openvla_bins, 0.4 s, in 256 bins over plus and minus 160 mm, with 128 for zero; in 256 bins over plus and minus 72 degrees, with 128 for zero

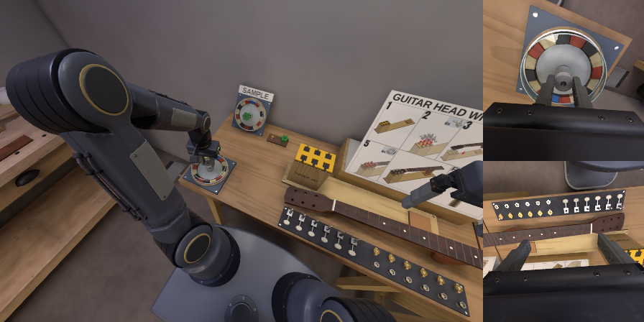R 382 102 326, 0 57 82, -90 -36 25, 110. L -136 7 708, 1 57 82, -98 -15 11, 28. Base. Camera 649, 0 -57 -82

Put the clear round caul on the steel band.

128 128 128 128 128 128 255 128 136 140 128 128 128 110 128 128 128
